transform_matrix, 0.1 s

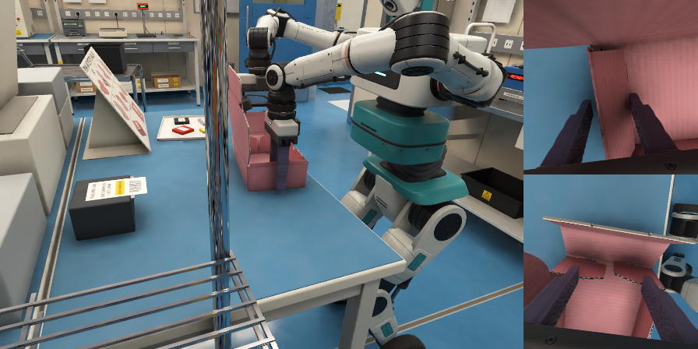R 438 -118 79, 1 12 -99, -100 7 0, 85. L 457 106 23, 1 4 -100, -8 -100 -4, 51. Base. Camera 745 838 431, -28 -85 -45, -95 30 3
right matrix: -0.070 -0.997 0.010 0.438 -0.990 0.071 0.123 -0.118 -0.124 -0.001 -0.992 0.079; gripper: 0.085
left matrix: 0.997 -0.078 0.009 0.457 -0.078 -0.996 0.035 0.106 0.006 -0.036 -0.999 0.023; gripper: 0.051
base: 0.000 0.000 0.000

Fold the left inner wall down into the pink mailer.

right matrix: -0.071 -0.997 0.005 0.434 -0.992 0.071 0.109 -0.119 -0.109 0.003 -0.994 0.060; gripper: 0.086
left matrix: 0.997 -0.076 0.006 0.459 -0.076 -0.996 0.041 0.110 0.003 -0.042 -0.999 0.021; gripper: 0.050
